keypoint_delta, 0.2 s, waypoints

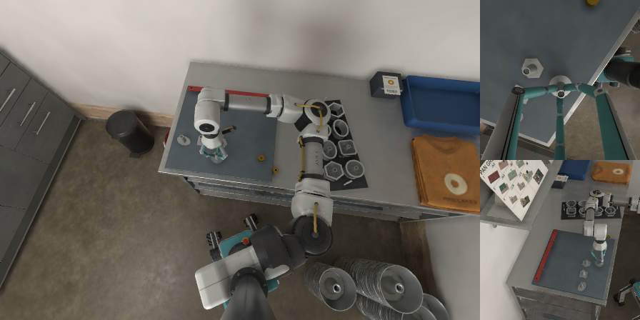R -103 839 349, 0 100 0, -17 0 -99, 14, tips 0 -11 199, 12 8 199, -12 7 199. Base. Camera 914, 0 93 36, 100 0 0

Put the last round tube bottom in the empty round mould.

R527457508498500486503500513t500510496i486492495m512493495 B500500500
